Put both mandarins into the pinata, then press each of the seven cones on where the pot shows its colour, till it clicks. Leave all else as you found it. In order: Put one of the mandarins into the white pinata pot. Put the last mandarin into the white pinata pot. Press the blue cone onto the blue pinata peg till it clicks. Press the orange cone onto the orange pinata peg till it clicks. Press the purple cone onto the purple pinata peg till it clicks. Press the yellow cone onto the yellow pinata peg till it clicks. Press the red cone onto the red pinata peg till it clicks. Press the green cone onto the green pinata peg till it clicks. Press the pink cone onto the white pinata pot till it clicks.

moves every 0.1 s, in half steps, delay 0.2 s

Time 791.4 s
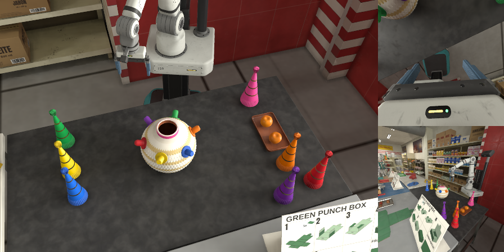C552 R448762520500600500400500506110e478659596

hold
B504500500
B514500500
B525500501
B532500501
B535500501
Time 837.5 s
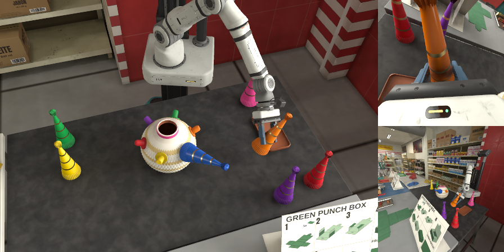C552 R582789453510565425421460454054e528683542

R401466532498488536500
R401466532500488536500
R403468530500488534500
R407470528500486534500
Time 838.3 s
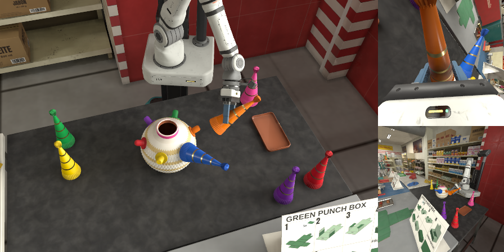C552 R541775466492565425462428442054e506667557

R484506498
R494502499
hold
hold
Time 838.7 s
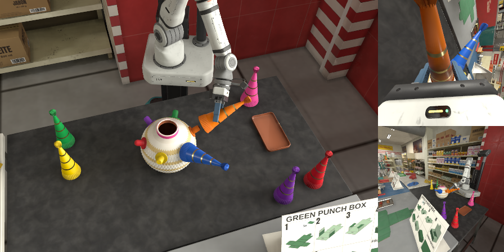C552 R532775467486564424476424440054e503666558

R492504497
R483508494500498500500
R481510492
R481510494
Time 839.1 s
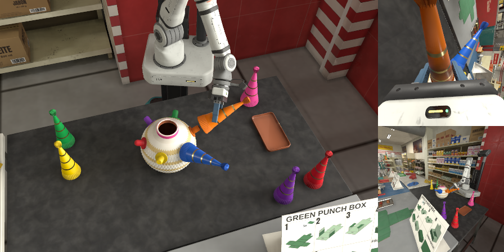C552 R531776467486564424476424440054e503666558

R479512495
R477514493
R475514493
R477512493
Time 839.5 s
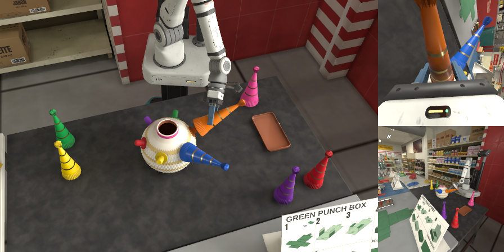C552 R527778465487564424476424440054e502666556

R481510494
R485508496
hold
hold
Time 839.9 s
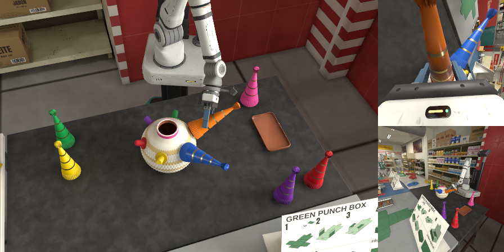C552 R522781464487564424476424440054e501667554

R498500500
R502498500
hold
hold
R502498500498500502520
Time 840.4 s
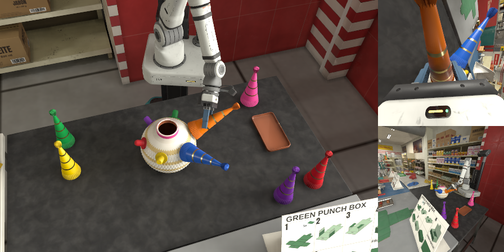C552 R522781463487564424476424440054e501667553

R500500500
hold
R500500500500500500500
hold
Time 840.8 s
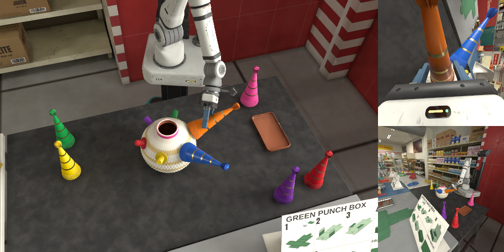C552 R522781463486563424477423440070e502667553

hold
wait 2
R503482522500500500510
R507462543500502498500
R510438561497506488500
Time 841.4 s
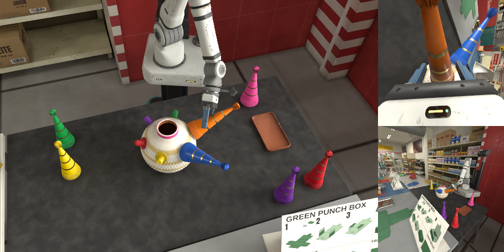C552 R522781463487564424476423440074e501667553

R510424561493510479500
R507414541493512473500
R510410517490514469500
R516414484490516467500
